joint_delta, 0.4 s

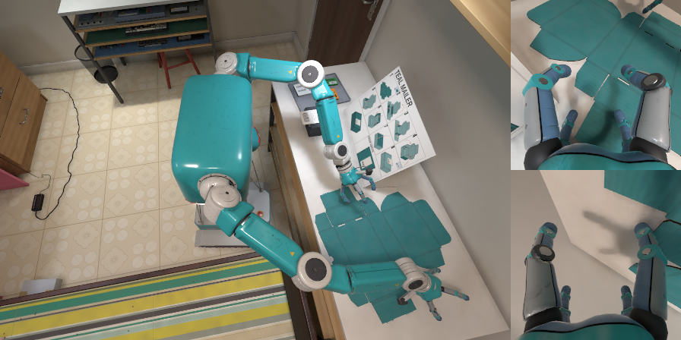R joints 74 56 -71 48 63 -37 -52, 750 -511 71, 73 -22 -65, 28 96 0, 126, tips 0 -73 123, 72 0 123, 0 72 123, -72 0 123. L joints 109 11 -114 74 42 -20 -121, 571 -155 48, 54 -57 -62, -4 -75 66, 92, tips 0 53 123, 53 0 123, 0 -53 123, -53 0 123. Torso joints 332. Base. Camera 166 -542 1014, -1 46 -89, 100 0 -1

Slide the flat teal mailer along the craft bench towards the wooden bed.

R479533496579447492577500t500500500i500500500m500500500r500500500 L482500518517465475515501t500500501i501500500m500500500r500500500 B500500500
